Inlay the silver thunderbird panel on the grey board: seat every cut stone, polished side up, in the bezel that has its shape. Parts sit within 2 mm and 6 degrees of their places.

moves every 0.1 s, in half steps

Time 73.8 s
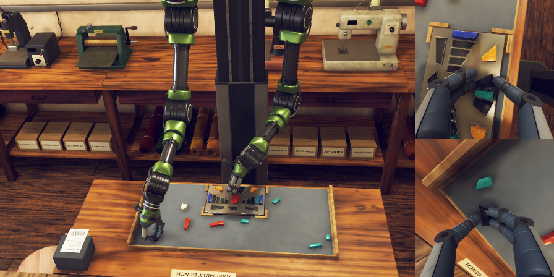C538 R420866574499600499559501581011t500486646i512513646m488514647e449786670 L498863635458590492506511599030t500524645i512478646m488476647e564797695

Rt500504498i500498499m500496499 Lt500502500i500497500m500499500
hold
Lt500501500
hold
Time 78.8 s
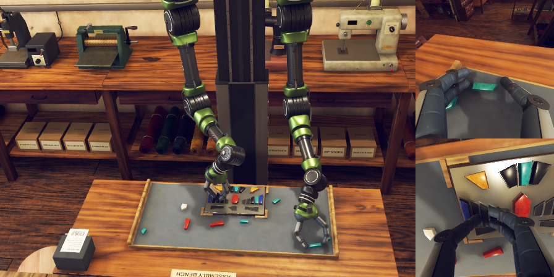C538 R484861620500600501599500485010t500486645i512514646m488514647e467796696 L574864556520557421402516487053t500536646i512465647m488466647e571795681

R498514502t500499500i500501500m500501500 L498518502t500494500i500505500m500505500
Rt500498500i500503500m500503500 Lt500498500i500501500m500501500
Rt500497500i500503500m500503500 Lt500495499i500503499m500503499
hold
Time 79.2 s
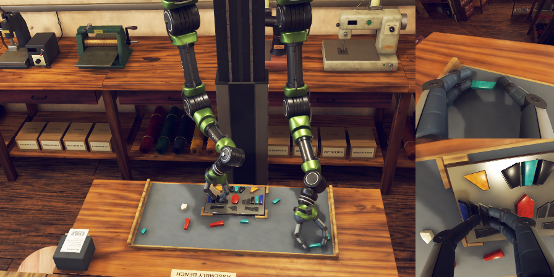C538 R484863621500600500599500485015t500484645i512516646m488516647e467796696 L573866556519557420402515487045t500531646i512469647m488469647e571795680

R500498500i500501500m500502500
Lm500502500
hold
hold
R500484502t500499500 L503480504m500503500
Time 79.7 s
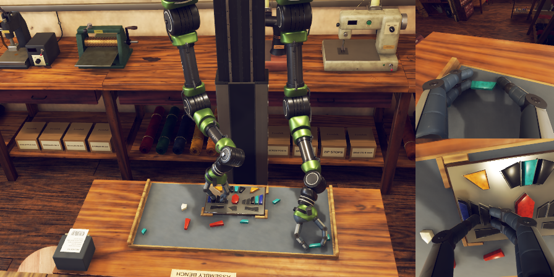C538 R484862620500600500599500485018t500483645i512517646m488518647e467796696 L573866555519557420402515487043t500530645i512471646m488470646e571795680

R498468500502500500500 L499456506502502500500
R482452493506494497500m500499500 L477428520500514500500i500501500
R463446484509488496500t500496500i500504500m500503499 L450418540500528500500m500504499
R436448471515480493500t500495500i500505500m500505499 L418434566500544498500m500505499
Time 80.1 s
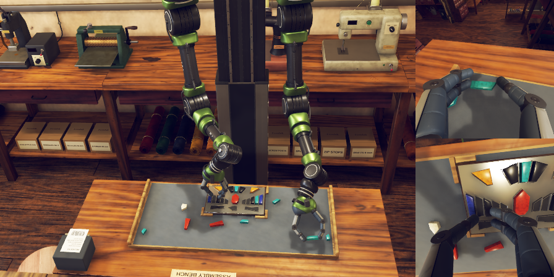C538 R481855619502600504599499489021t500480646i512518646m488518647e466796696 L569856559512558419401515496042t500530645i512472646m488469647e571796686

R417452460521472492500i500505500 L397452580500556498500
R404452454527468491500m500503500 L386460588500564500500
R400450451529466493500 L382452589498566500500
R399448449527464493500 L382444589498568500500
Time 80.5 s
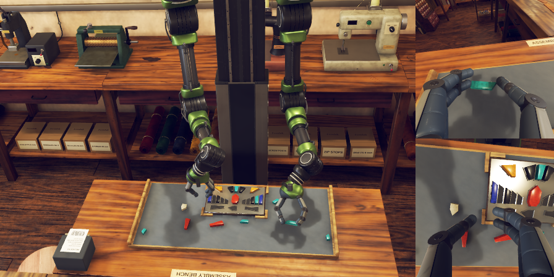C538 R466848611505598519600494505028t500477646i512522647m488522646e464794688 L550849572485558420406516529042t500530645i512472646m488469647e569797696

R400446451528464495500 L382438589498568500500
R400448451528464497500 L382438591500568502500
R400448451530464499500 L380440591500568502500
R398452452530464499500 L378442589500568502500
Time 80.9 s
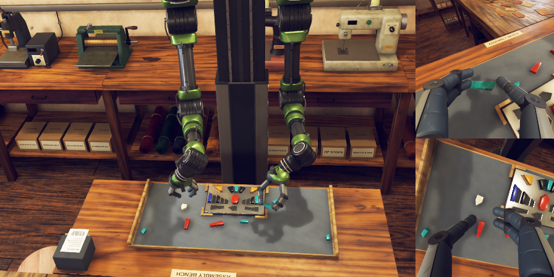C538 R450839604502594535596489524028t500477646i512522647m488522646e461790676 L531839587457558431423516561042t500530645i512472646m488469647e569798701

R397454450531464500500 L378444587500570502500
R397456450529464503500 L378448587500570502500
R397458450529462505500 L378450587500570500500
R397462450529462505500 L376454590500570500500
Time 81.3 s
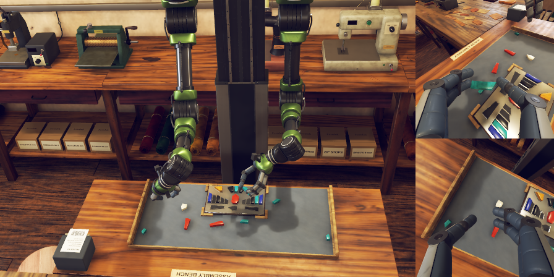C538 R433832595493586550590484541028t500477646i512522647m488522646e457783663 L511831601434558452451516586042t500530645i512472646m488469647e568798699

R397464450530462507500 L374458590500570502500
R399470449528464509500 L372462591500572502500
R404474453526464509500 L374466588500570502500
R413480459524468510500 L385474580500564502500
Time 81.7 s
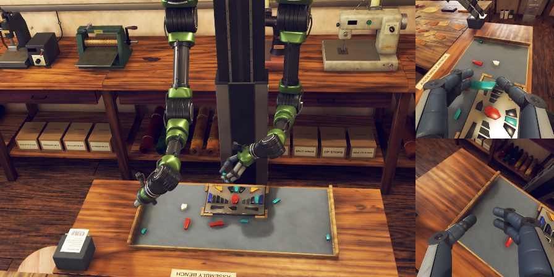C538 R416828587478576561581480555028t500477646i512522647m488522646e453773650 L490826616421558480487515598042t500530645i512472646m488469647e565797693

R429486466520472509500 L403482569500554502500
R454490480513482506500 L436488548500538502500
R476494490 L466492527
hold
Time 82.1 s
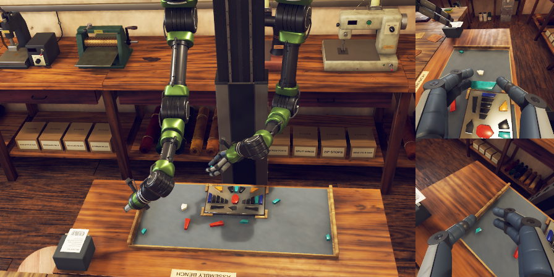C538 R408826583470571564576477561028t500477646i512522647m488522646e450765643 L480824623418557496506515599042t500530645i512472646m488469647e561796687

hold
hold
R503498504
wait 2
L502500502
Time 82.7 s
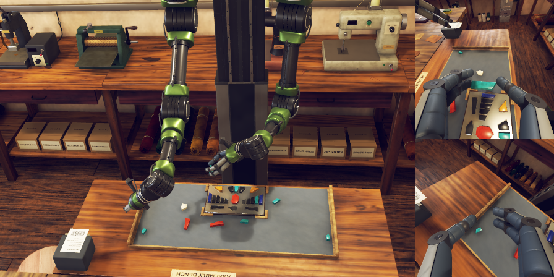C538 R408827583469571564576478561028t500477646i512522647m488522646e450765643 L480824624418557497507515599042t500530645i512472646m488469647e561796686

hold
hold
R503500504 L503502504
R501510504e499510496 L502512502e499512496
R501526504e499524496 L500526502e499528496
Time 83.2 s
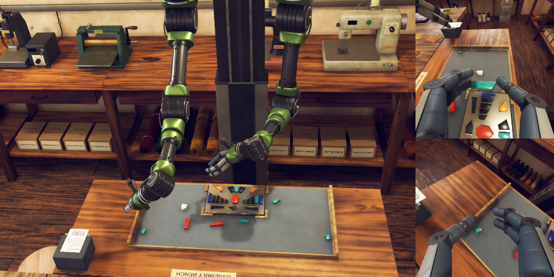C538 R408828583469571564576478561028t500477646i512522647m488522646e450765643 L480825624418557497507515599042t500530645i512472646m488469647e561796686

R501542504e499540496 L500544502e499544496
R500556502e499546494 L500558502e499552496
R502566502e499548492 L500568502e500556498
R502564502e499550494 L502564502e500558498
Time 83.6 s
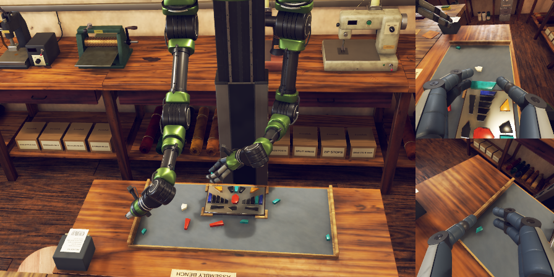C538 R408837583469571564576478561028t500477646i512522647m488522646e450773643 L480835624418557497507515599042t500530645i512472646m488469647e561804686

R502560502e499552494 L502562502e500558498
R500558502e499552496 L502560502e499558496
R501556504e499554496 L501558504e499558496
R501556504e499554496 L500556502e499556496
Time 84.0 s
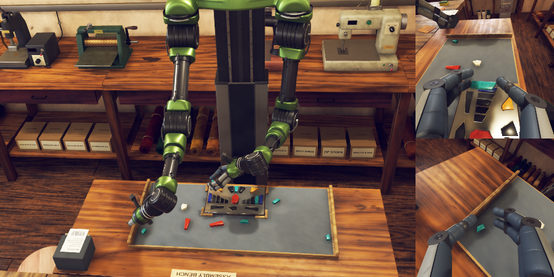C538 R408847583469571564576478561028t500477646i512522647m488522646e450782642 L480844624418557497507515599042t500530645i512472646m488469647e561814686

R501554504e499554496 L500554502e499556496
R500554502e499552496 L502554502e499556496
R500554502e499554496 L502554502e499556496
R502548502e500556498 L502550502e499558496
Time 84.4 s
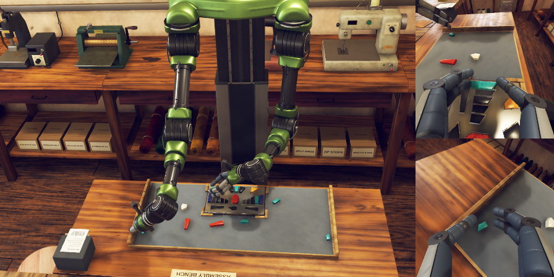C538 R408856583469571564576478561028t500477646i512522647m488522646e450791643 L480854624418557497507515599042t500530645i512472646m488469647e561823686

R503536504e500554502 L500538502e499552496
R503520504 L500522502
R501508504
hold
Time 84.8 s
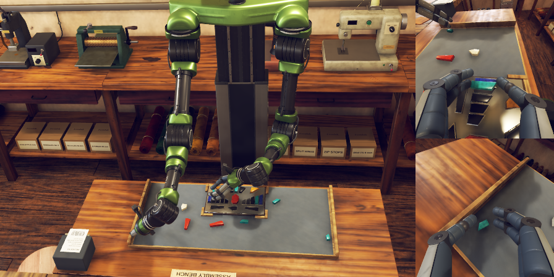C538 R408860583469571564576478561028t500477646i512522647m488522646e450799643 L480857624418557497507515599042t500530645i512472646m488469647e561830686

hold
hold
R505510503500498502500 L502510500
R507520503498496502500 L502518500
R507530503 L502526500
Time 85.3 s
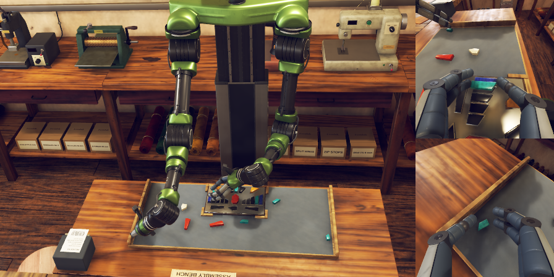C538 R409861583468570564575478562028t500477646i512522647m488522646e450799643 L480859623418557497507515599042t500530645i512472646m488469647e561830686

R505530503t500504500i500496500m500497500 L502528502t500498500m500504499
R503526504t500505500i500495500m500496500 L500524502t500499500m500501500
R501516504t500505500i500495500m500496500 L500516502t500501500i500499500m500499500
R500508502t500504500i500495500m500496500 Lt500502500i500497500m500497500
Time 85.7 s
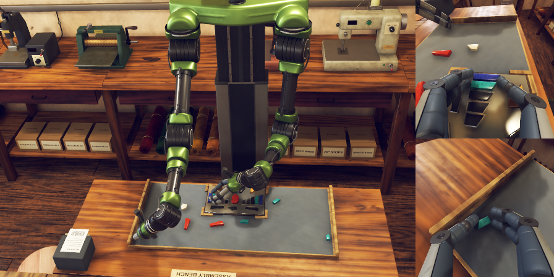C538 R409866583467571563575479563020t500481645i512518647m488519646e450797642 L480863623418557497507515599043t500530646i512472646m488469647e561830686

Rt500503500m500496500 Lt500504500i500496500m500496500
R503506506t500502499i500499499m500499499 Lt500503500m500497500
Rt500503499i500499499m500499499 Lt500503500i500497500m500499500
Rt500504499i500498499m500497499
Lm500501500
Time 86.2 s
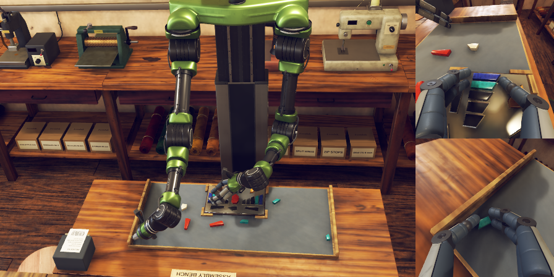C538 R409866583467571563575480563016t500483645i512514646m488519646e450797642 L480863623418557497507515599051t500534645i512468646m488466647e561829686

Ri500499500 Li500499501
hold
R505502505 L500494502
R505494505e499484496 L500486502e497488494
R503478506e499470496 L500474502e497474494
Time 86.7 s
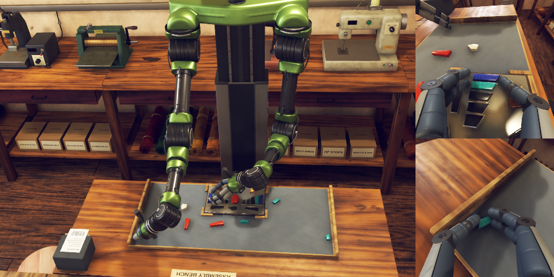C538 R409866583467571563575479563015t500484645i512514646m488518646e450797642 L480862623418557497507515599051t500534645i512467647m488466647e561829686

R503460506e499454496 L502458502e497458494
R501440506e500448498 L502444502e497448494
R501428506e500446502 L503430504e497442494
R501430504e500442500 L501432504e497440494
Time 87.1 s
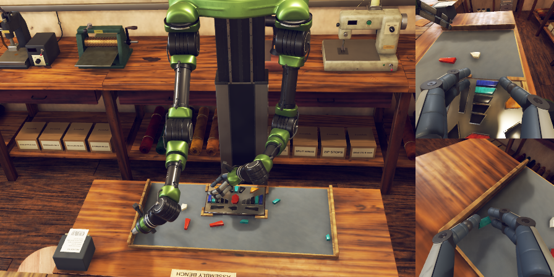C538 R409857583467571563575479563015t500484645i512514646m488519646e450790642 L480853623418557497507515599051t500534645i512467647m488466647e561822686

R501436504e499438496 L500436502e497442494
R500440502e499436494 L500444502e497442494
R500442502e499436494 L500444502e497442494
R500442502e499436494 L502444502e497442494
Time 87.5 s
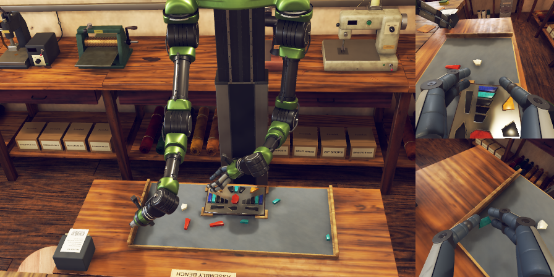C538 R409847583468571563575479563015t500484645i512514646m488519646e450781643 L480843623418557497507515599051t500534645i512467647m488466647e561813686

R501442504e499436494 L502442502e497442494
R501440504e499436494 L502440502e497442494
R503440504e499436494 L500442502e497442494
R503440504e499438494 L500442502e497442494
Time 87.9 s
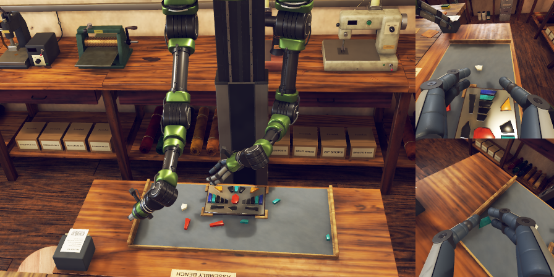C538 R409838583468571563575479563015t500484645i512514646m488519646e450772643 L480834623418557497507515599051t500534645i512467647m488466647e561803686

R503440504e499438494 L500444502e497442494
R501442504e499436494 L500444502e497442494
R501446504e499432492 L503448504e497442496
R501458504e498430488 L503458504e499446496
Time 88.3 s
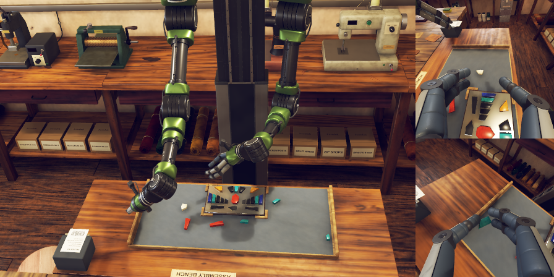C538 R409829583468571563575479563015t500484645i512514646m488519646e450763643 L480825623418557497507515599051t500534645i512467647m488466647e561794686

R501472504e498448488 L503474504e497462496
Re498470490
hold
hold
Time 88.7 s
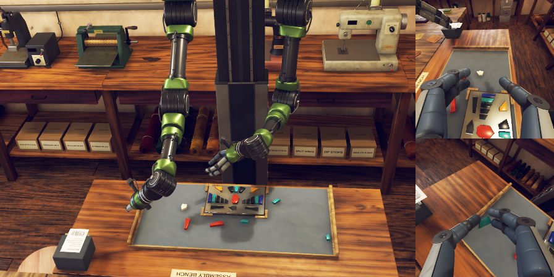C538 R409827583468571563575479563015t500484645i512514646m488519646e450757642 L480823623418557497507515599051t500534645i512467647m488466647e561790686

R518496511498516498500 L513498502502490498500t500498500i500502500m500502500
R539500523493536497500 L527500501501478496500t500495500i500505500m500505500
R566504537489562496500 L543504500501462494500m500505500
R588510549487584496500 L557510500501448492500i500503499m500503499
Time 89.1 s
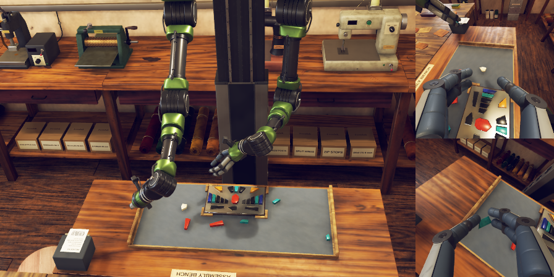C538 R416828587483574565586480546015t500484645i512514646m488519646e450756641 L484824623421559487494515599043t500530646i512471647m488470647e563790691

R603514554489602494500 L573518499502434489500i500502500m500502500
R612520557494612491500 L583524497504424487500i500501500
R616524556501616484500 L591532496506418487500
R617530550505614473500 L591536496506416487500
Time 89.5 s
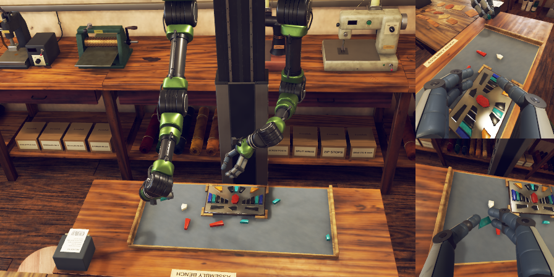C538 R435832595527576560596475489015t500484645i512514646m488519647e449755640 L498828621437565458456514589041t500530646i512472647m488472647e570791708

R614534532498610458500 L591542496508414486500
R612536510488606447500 L592546493508414488500
R610536502480604445500 L592550493510412490500
R611536508478606449500 L592554493511412492500
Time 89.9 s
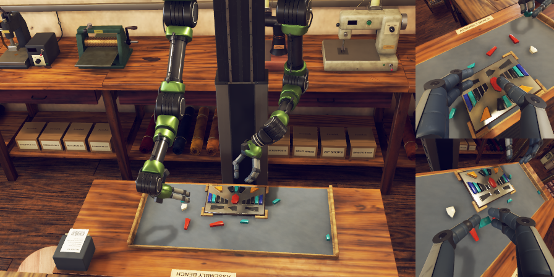C538 R454839596572565525565450443015t500484645i512514646m488519647e445765650 L513837619467572439420514559041t500530646i512472647m488472647e576789723

R612538532489610461500 L592556493511412494500
R613538561505614473500 L592560491511414494500
R610538588526612487500 L592562489513414496500
R608542602544608496500 L590564490514414497500
